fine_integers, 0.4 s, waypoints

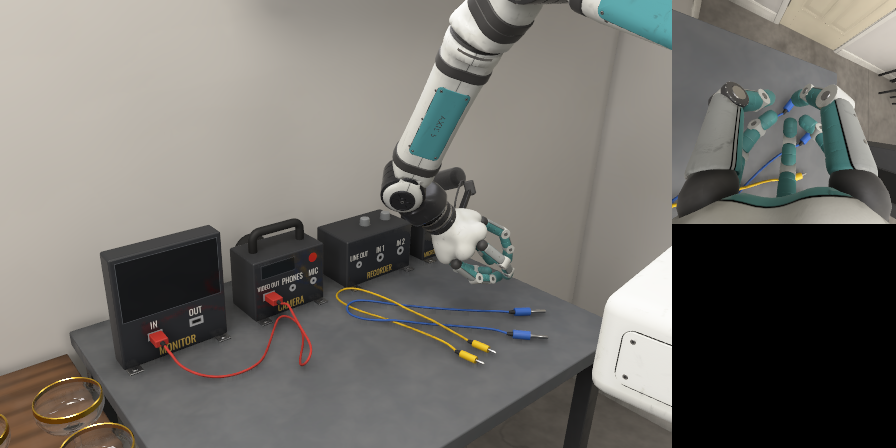R 529 -286 85, -35 -63 -70, -74 64 -21, 33, tips 0 -31 147, 27 -9 146, 16 23 147, 0 14 146, -13 -9 145. Base. Camera 34 603 573, 66 -65 -38, -70 -71 1
52918,-28604,8463,9128,-22644,6565,3256,0,-3052,14664,2716,-924,14648,1641,2301,14686,20,1405,14564,-1289,-873,14516,0,0,0

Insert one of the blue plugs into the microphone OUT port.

51538,-27431,8302,6460,-23410,5569,3248,0,-3066,14668,2749,-927,14654,1630,2298,14690,-63,1365,14572,-1276,-877,14518,-4,-18,0
